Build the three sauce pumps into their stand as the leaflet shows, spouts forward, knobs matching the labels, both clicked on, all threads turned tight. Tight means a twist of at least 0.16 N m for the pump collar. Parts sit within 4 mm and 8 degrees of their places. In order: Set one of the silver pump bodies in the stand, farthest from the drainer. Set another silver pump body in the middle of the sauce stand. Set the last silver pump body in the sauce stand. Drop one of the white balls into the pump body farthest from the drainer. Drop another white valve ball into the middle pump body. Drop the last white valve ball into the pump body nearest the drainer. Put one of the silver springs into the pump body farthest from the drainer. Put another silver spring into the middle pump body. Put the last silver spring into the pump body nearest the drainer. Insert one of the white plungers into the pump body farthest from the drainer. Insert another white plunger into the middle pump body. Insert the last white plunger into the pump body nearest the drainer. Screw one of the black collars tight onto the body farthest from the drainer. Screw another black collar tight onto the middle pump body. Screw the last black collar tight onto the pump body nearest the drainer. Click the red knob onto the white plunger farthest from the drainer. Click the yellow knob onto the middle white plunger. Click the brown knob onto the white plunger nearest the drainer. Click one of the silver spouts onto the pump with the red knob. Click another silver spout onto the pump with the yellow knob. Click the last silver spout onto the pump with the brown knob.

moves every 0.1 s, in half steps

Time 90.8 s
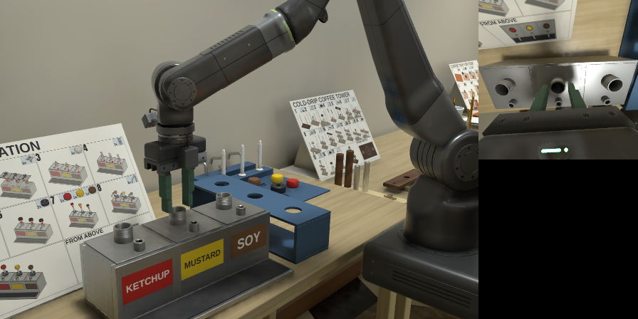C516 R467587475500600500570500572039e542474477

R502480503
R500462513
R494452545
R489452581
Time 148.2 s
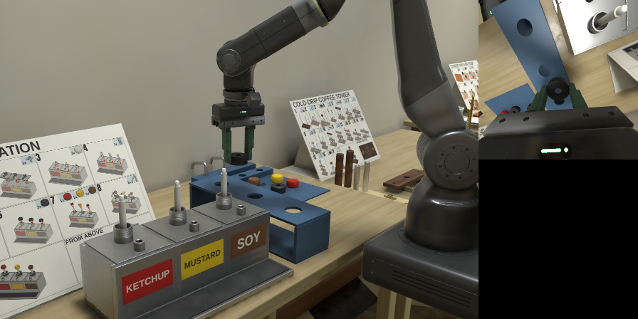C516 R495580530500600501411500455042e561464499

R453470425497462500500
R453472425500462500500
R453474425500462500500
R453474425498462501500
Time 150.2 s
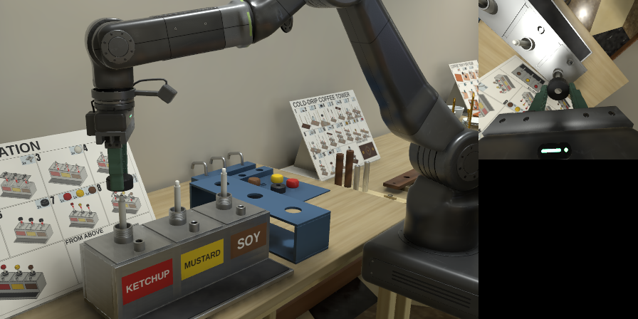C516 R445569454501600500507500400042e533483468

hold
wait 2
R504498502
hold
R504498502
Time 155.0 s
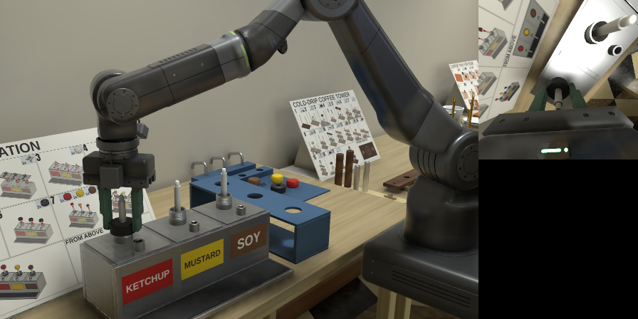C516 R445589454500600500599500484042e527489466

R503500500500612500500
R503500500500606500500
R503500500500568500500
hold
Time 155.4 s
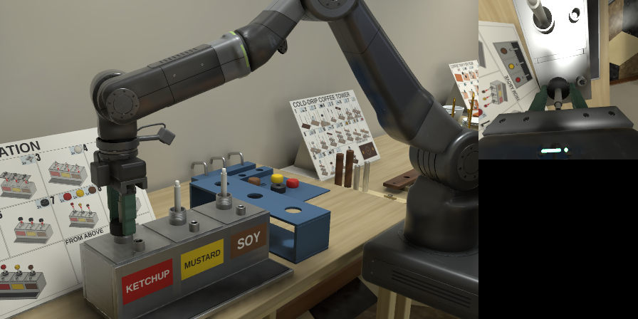C516 R445589454500600500558500418042e527489466

hold
R503500500500502500500
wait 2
R503500500500500500510
hold
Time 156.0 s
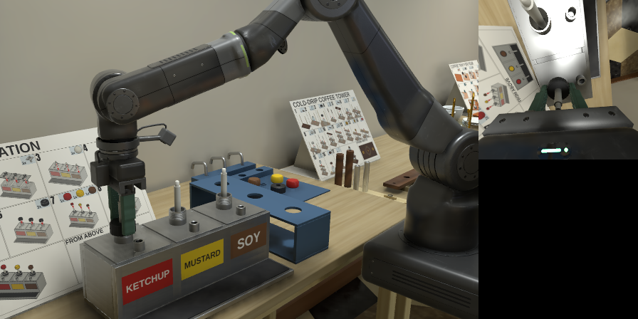C516 R445589454500600500556500417042e527489466

hold
hold
hold
hold
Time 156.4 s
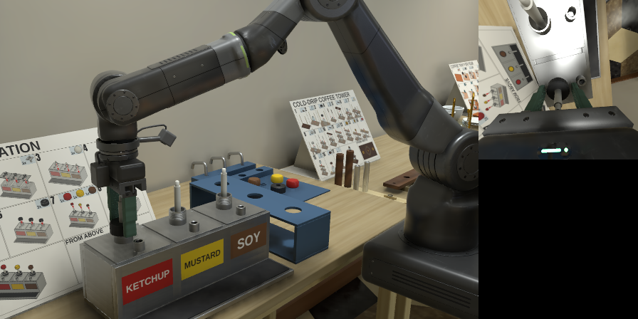C516 R445589454500600500556500417052e527489466

R503496500500492500500
R503498500500454500500
R501498502500414500500
R501498502500394500500
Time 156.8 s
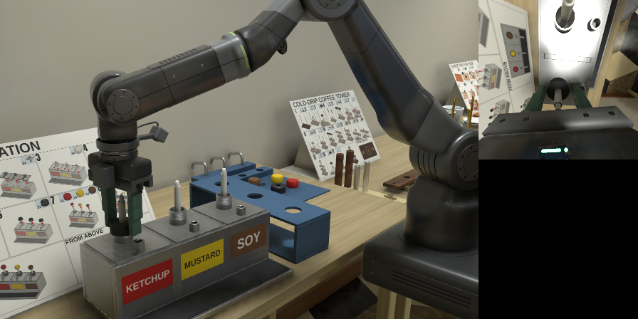C516 R445589455500600500585500448052e527489466

R503496500500390500500
R503496500500388500500
R503496500498388501500
R501498502498390501500
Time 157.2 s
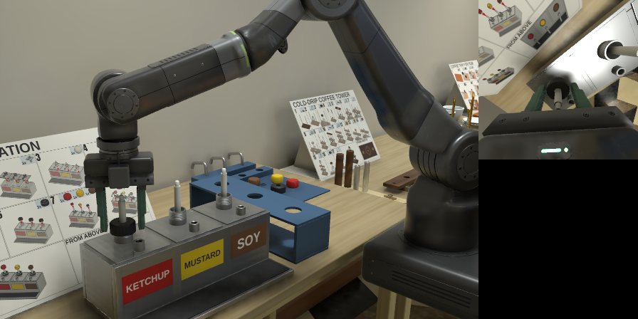C516 R445589454500600500598500518052e528488466

R501498502500390500500
R502498499500390500500
R502498499500390500500
R503498500501388502500
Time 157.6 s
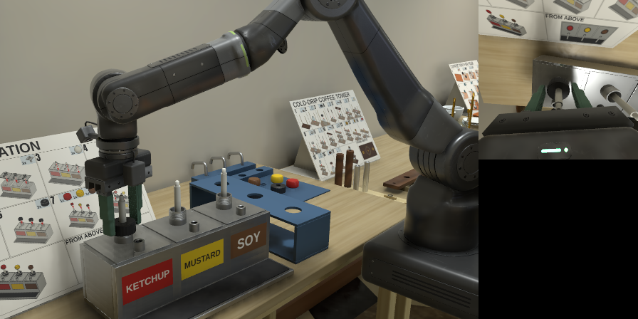C516 R445589454500600500546500589052e527488466

R503498500501388502500
R503498500500390500500
R503498500500390500500
R501498502500390500500
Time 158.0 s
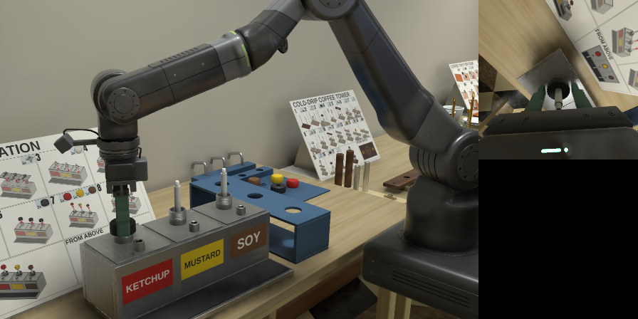C516 R445589454500600500466500594052e528488466

R501498502500388500500
R503500500500388500500
R503498500500390500500
R503498500501390502500
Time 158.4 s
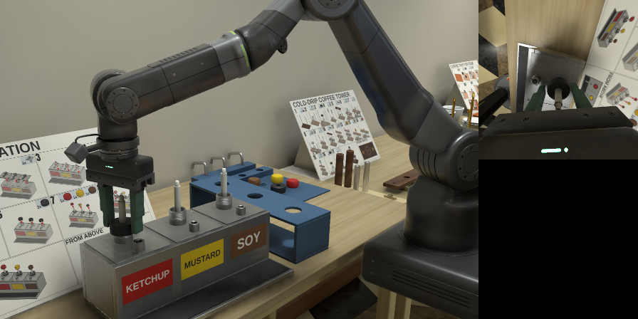C516 R445589454500600500408500539052e527488466

R501498502501390502500
R503498500500390500500
R503498500500388500500
R503498500500388500500
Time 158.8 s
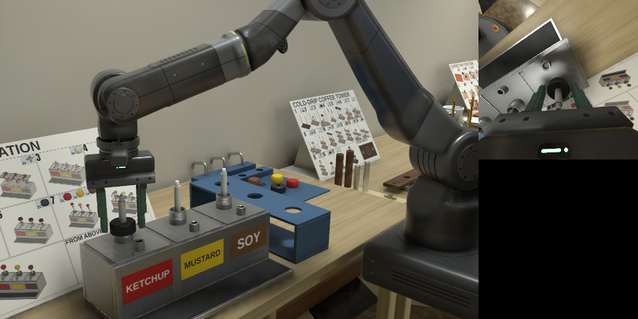C516 R445589455500600500405500468052e528488466

R503498500500390500500
R500498500500390500500
R500498500500390500500
R503498500500390500500
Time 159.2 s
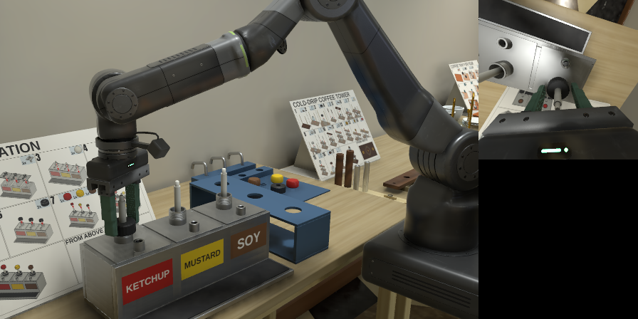C516 R445589454500600500459500409052e527489466

R503500500498396501500
R503498500498434501500
R501498502500476500500
hold
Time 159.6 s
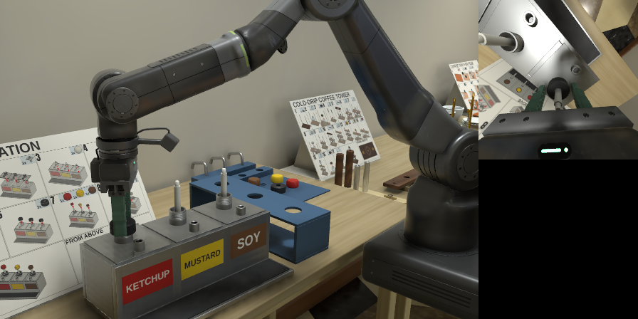C516 R445589454500600500507500400052e527488466

R503498500500500500486
R503498500
hold
hold
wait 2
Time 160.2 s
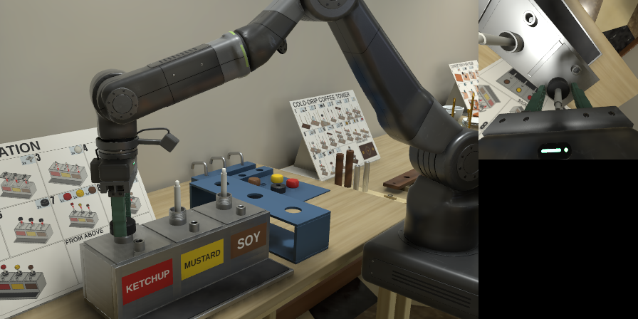C516 R445589454500600500507500400048e527489466

hold
hold
R503498500501508502500
R503500500501546502500
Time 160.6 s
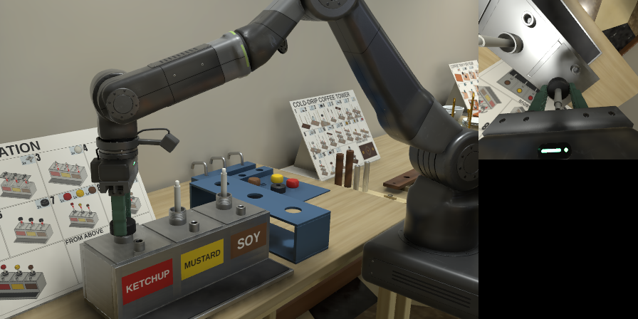C516 R445589454500600500501500400042e528488466

R503500500500586500500
R503502500500606500500
R503502500500610500500
R503502500500612500500
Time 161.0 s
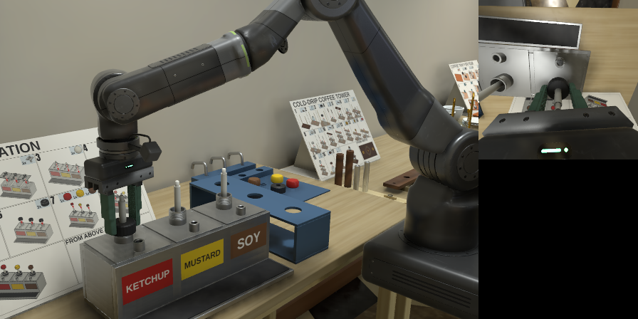C516 R445589454500600500439500421042e528488466

R503502500500612500500
R503502500500612500500
R503502500500610500500
R503502500500610500500
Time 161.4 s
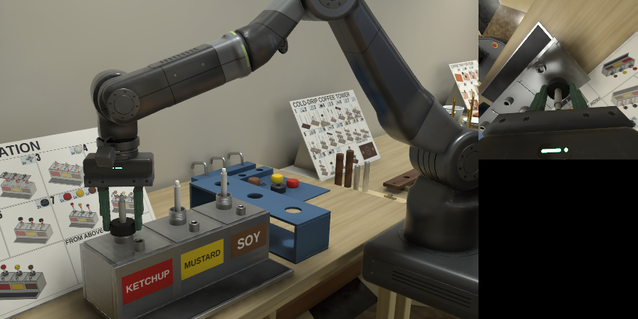C516 R445589454500600500400500492042e528488466

R503502500500612500500
R503502500500612500500
R503502500500610500500
R503502500500610500500
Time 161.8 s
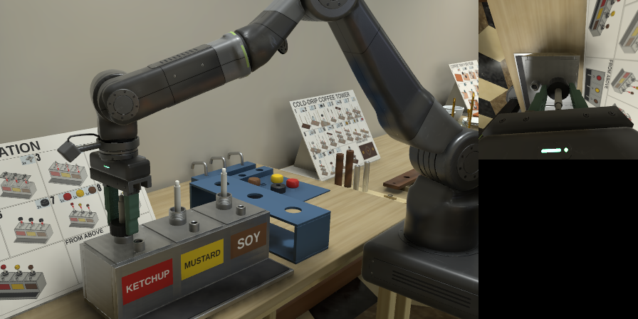C516 R445589454500600500433500575042e527489466

R503502500500612500500
R503502500500612500500
R503502500498610501500
R503502500498610501500
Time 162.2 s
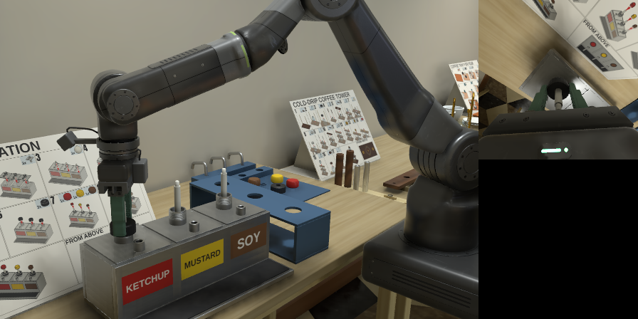C516 R445589454499600500509500600042e527488466

R503502500500612500500
R503502500500612500500
R503502500500610500500
R503502500499610498500
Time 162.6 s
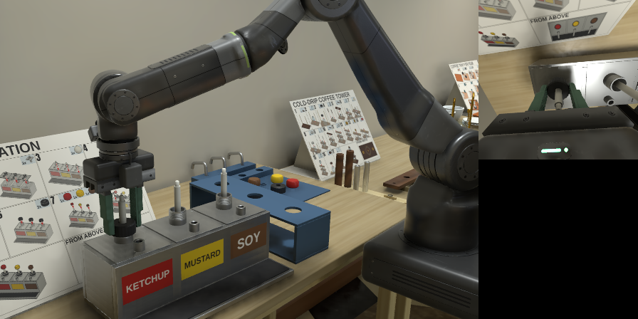C516 R445589454500600500579500561042e527489466

R503502500498610501500
R503502500500612500500
R503502500500612500500
R503502500498610501500
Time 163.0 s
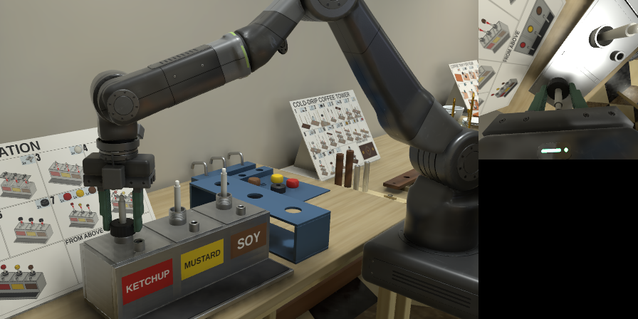C516 R445589454500600500600500493042e527489466

R503502500500610500500
R503502500500612500500
R503502500500604500500
R503502500500566500500
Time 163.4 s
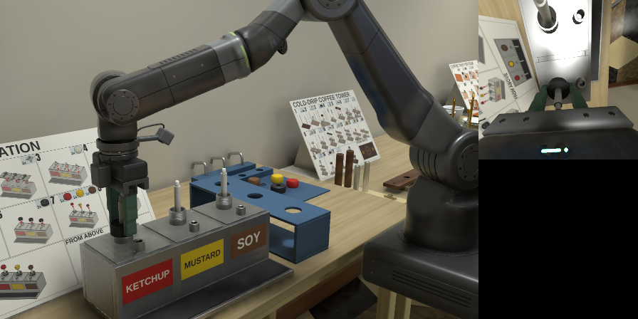C516 R445589454500600500560500420042e527489466

hold
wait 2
R503502500500500500510
hold
hold
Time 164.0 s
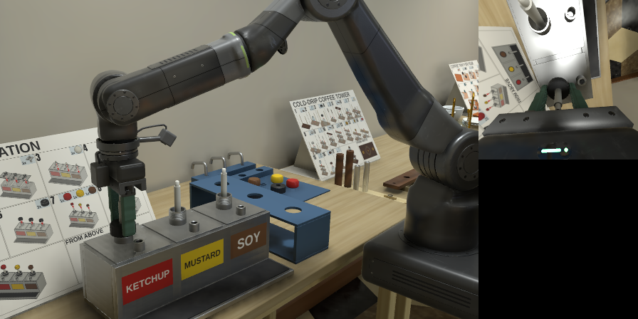C516 R445589454500600500556500417044e527489466

hold
hold
hold
R501496502500474500500
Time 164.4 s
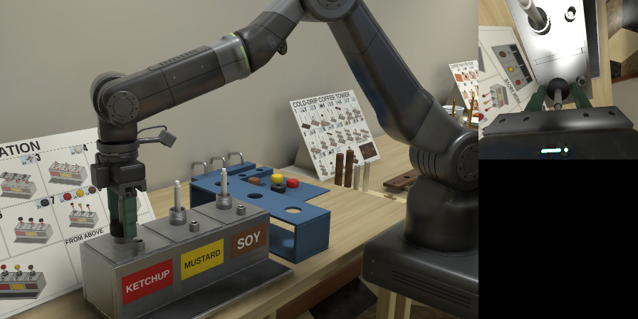C516 R445590454500600500558500418052e527489466

R501496502500432500500
R501498502498400501500
R503498500498390501500
R503496500500390500500
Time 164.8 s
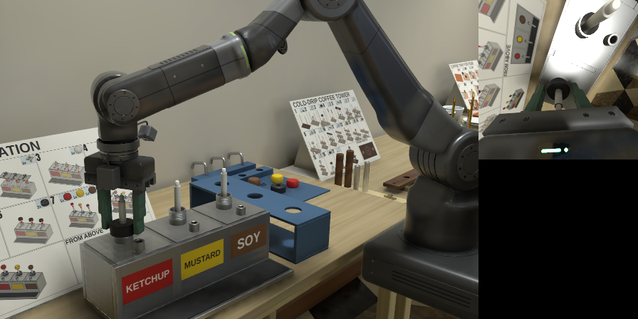C516 R445590455500600500597500476052e527489466

R503496500500390500500
R503498500500388500500
R503498500500388500500
R502498499500390500500
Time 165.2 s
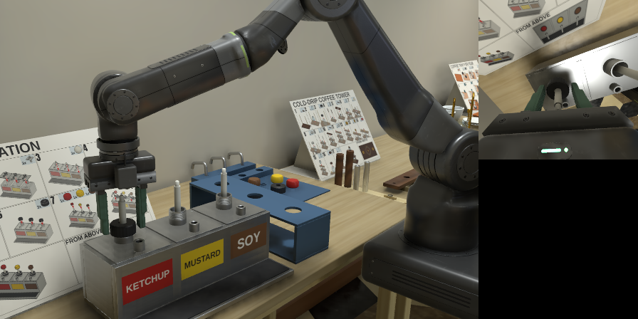C516 R445589454500600500588500547052e527489466

R500498500500390500500
R501498502500390500500
R503498500500390500500
R503498500500388500500
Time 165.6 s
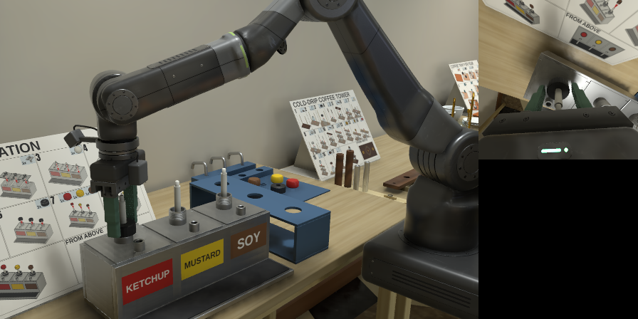C516 R445589454500600500527500596052e527489466

R503498500500388500500
R501498502498390501500
R503498500498390501500
R503498500501390502500
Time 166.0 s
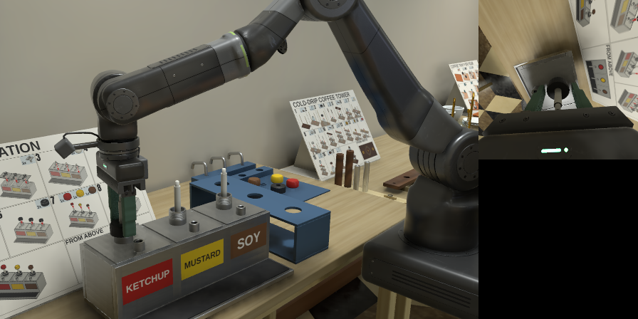C516 R445589454500600499439500579052e527489466

R503498500501390502500
R503498500500388500500
R501498502500388500500
R501498502500390500500
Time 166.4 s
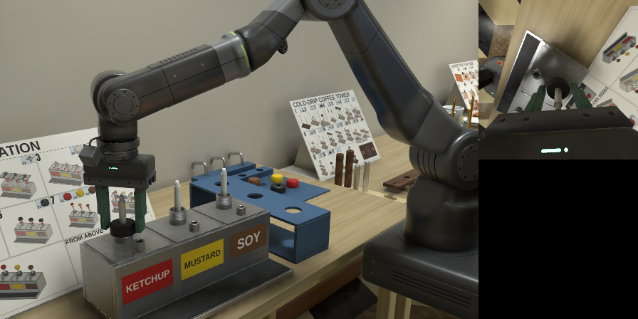C516 R445589454500600500400500509052e527488466

R503498500500390500500
R503498500500390500500
R502498499501390502500
R500498500501388502500
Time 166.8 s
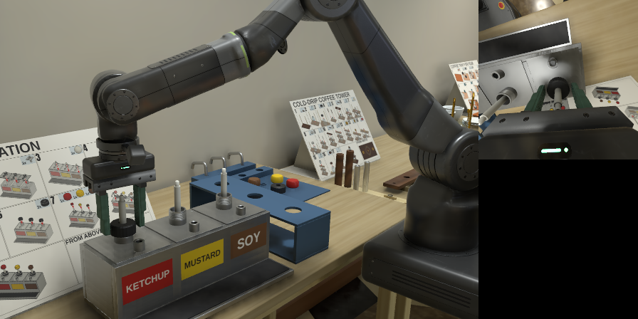C516 R445589454500600500426500433052e527489466

R503498500500388500500
R503500500500390500500
R503498500500390500500
R503498500500414500500
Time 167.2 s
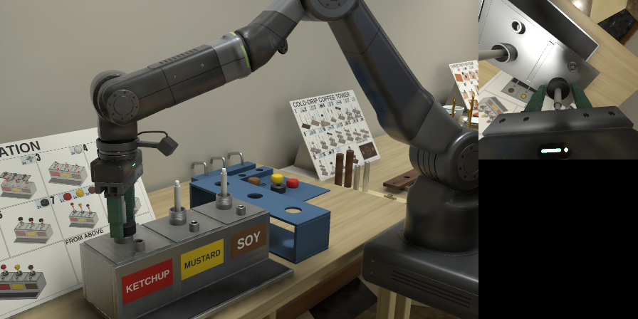C516 R445589454500600500497500400052e527489466

R501498502500458500500
hold
hold
R503498500498500501485
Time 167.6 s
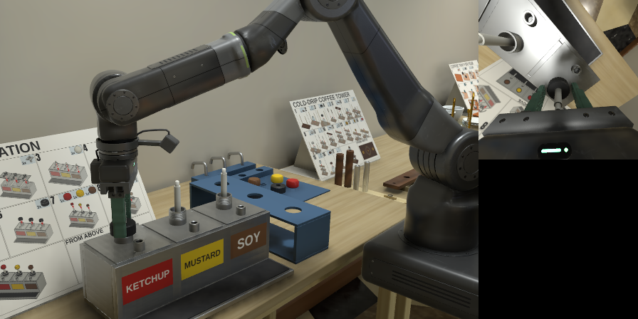C516 R445589454500600500507500400052e527489466

hold
R503498500500500500500
hold
hold
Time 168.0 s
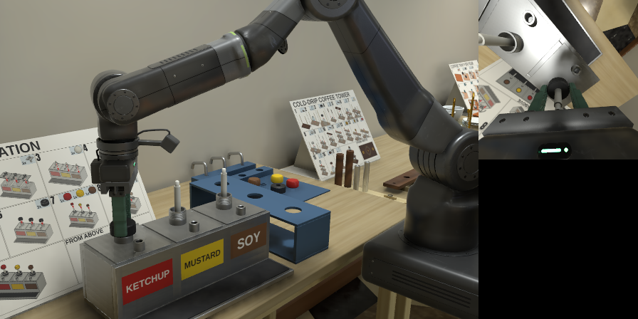C516 R445589454500600500507500400043e527488466

hold
R503498500500524500500
R503500500500568500500
R503500500500600500500
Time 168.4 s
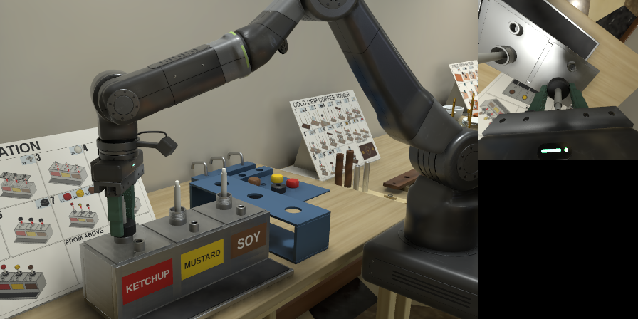C516 R445589454500600500475500403043e527488466

R501502502500610500500
R501502502500610500500
R501502502500610500500
R503502500500612500500
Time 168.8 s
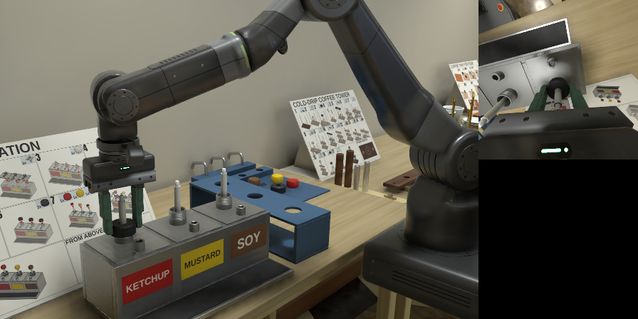C516 R445589454500600500417500444043e527489466

R503502500500612500500
R503502500500610500500
R503502500500610500500
R503502500500612500500
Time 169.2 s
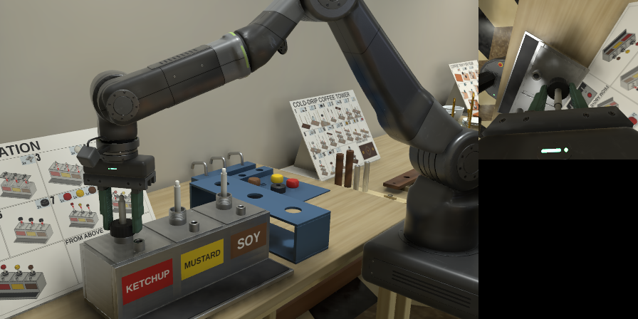C516 R445589454500600500402500522043e527489466

R503502500500612500500
R503502500500610500500
R503502500500610500500
R503502500500612500500
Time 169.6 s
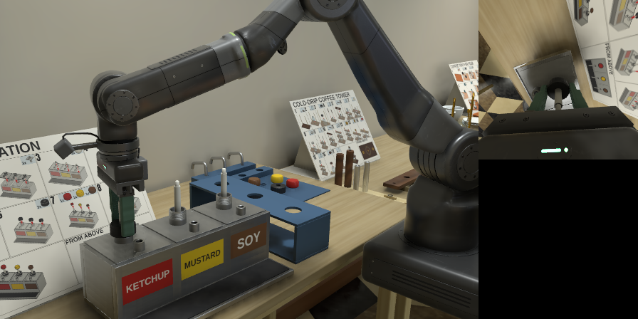C516 R445589454500600500459500591043e527489466

R503502500500612500500
R503502500500610500500
R503502500500610500500
R503502500500612500500
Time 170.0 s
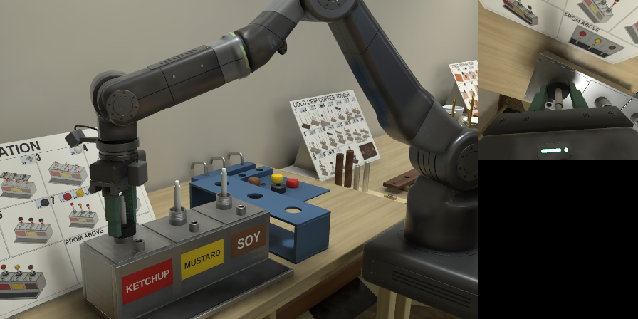C516 R445590454500600500539500592043e527489466

R503502500500612500500
R503502500500610500500
R503502500500610500500
R503502500500612500500
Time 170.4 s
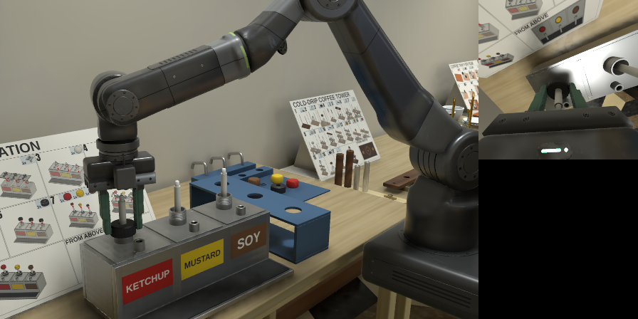C516 R445590454500600500594500534043e527489466

R503502500500612500500
R503502500500610500500
R503502500500610500500
R503502500500612500500
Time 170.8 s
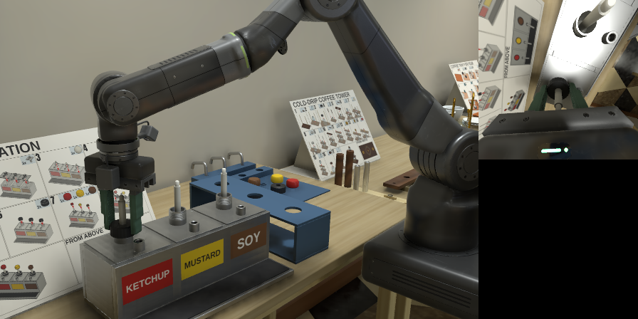C516 R445590454500600500593500464043e527489466

R503502500500612500500
R503502500500586500500
R503502500500542500500
hold
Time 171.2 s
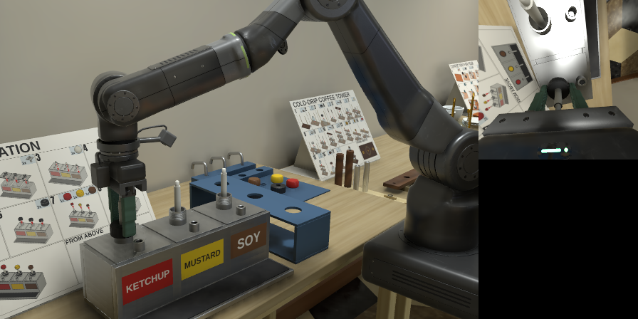C516 R445590454500600500556500417043e527489466

hold
R503502500500500500510
R503502500500500500509
hold
hold
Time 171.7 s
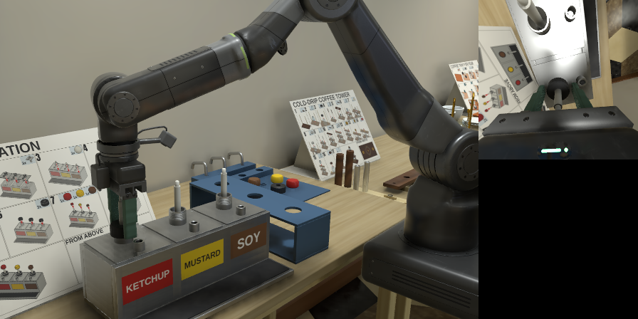C516 R445590454500600500556500417052e527489466

R501498502500492500500
R501496502500454500500
R503496500500414500500
R503498500500396500500
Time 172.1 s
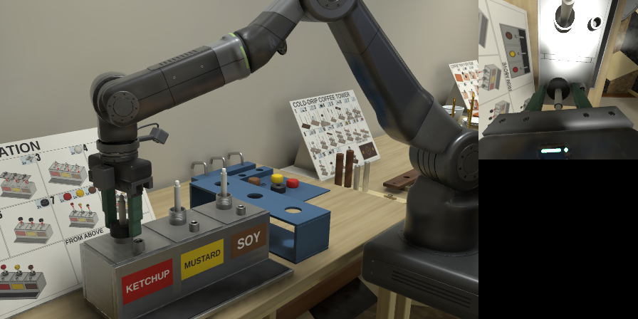C516 R445590454500600500579500439052e527489466

R503498500500392500500
R501498502500392500500
R503496500500392500500
R503496500500392500500
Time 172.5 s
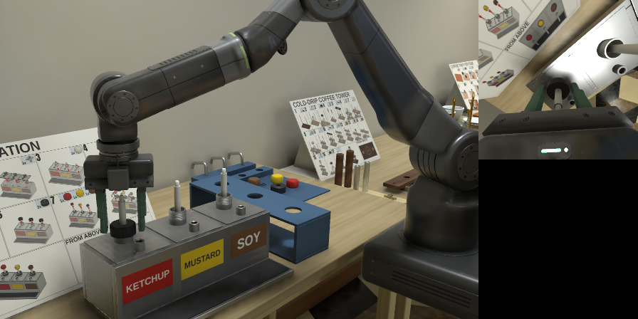C516 R445590455500600500597500524052e527489466

R502496499500392500500
R500498500500392500500
R501498502500390500500
R503498500500390500500
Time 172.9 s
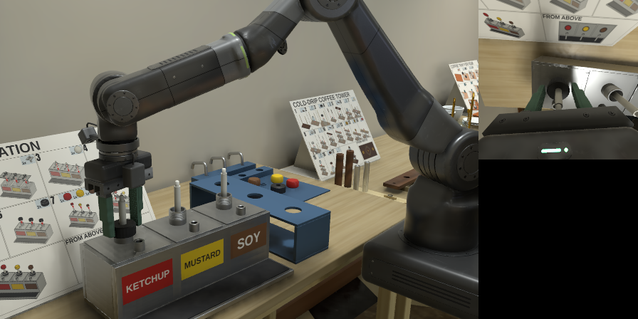C516 R445590455500600500549500587052e527489466

R503498500500392500500
R503498500500392500500
R501498502500400500500
R503498500500436500500
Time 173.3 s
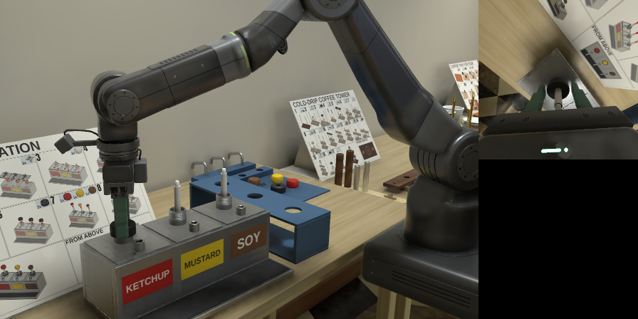C516 R445589454500600500477500597052e527489466

R503500500
hold
R501498502500500500485
hold
hold
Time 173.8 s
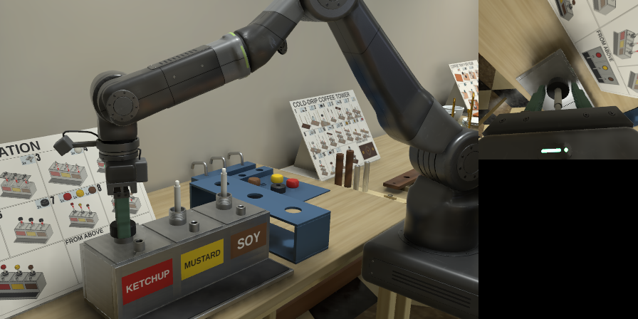C516 R445590455500600500473500596052e527489466

hold
R503498500500508500500
R503500500500542500500
R503500500500578500500
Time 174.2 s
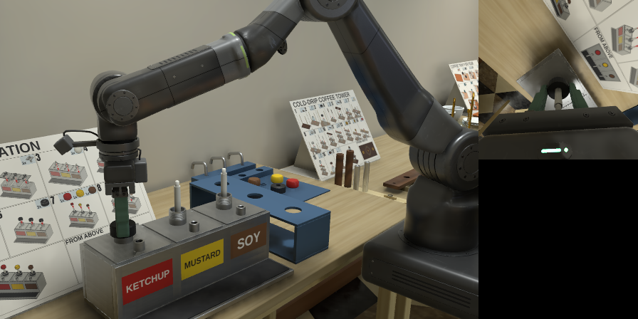C516 R445590454500600500479500598043e527489466

R503502500500596500500
R503502500500600500500
R503504500500600500500
R503504500500600500500
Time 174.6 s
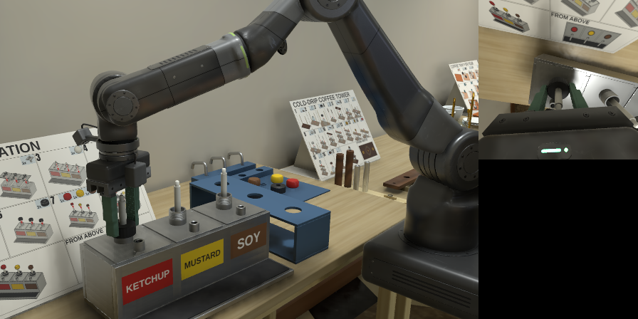C516 R445590454500600500555500584043e527489466

R503504500500596500500
R503504500500590500500
R503504500500586500500
R503504500500584500500
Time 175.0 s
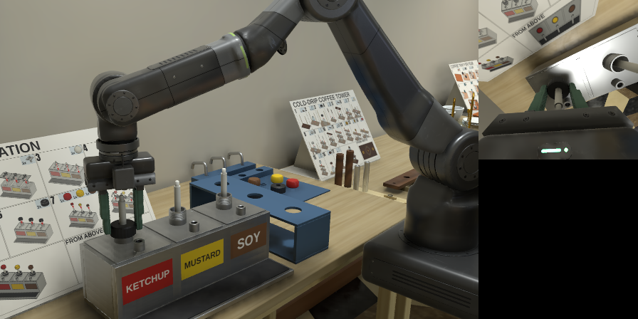C516 R445590454500600500595500531043e527489466

R503504500500580500500
R502504503500572500500
R501502502500544500500
R503502500500518500500
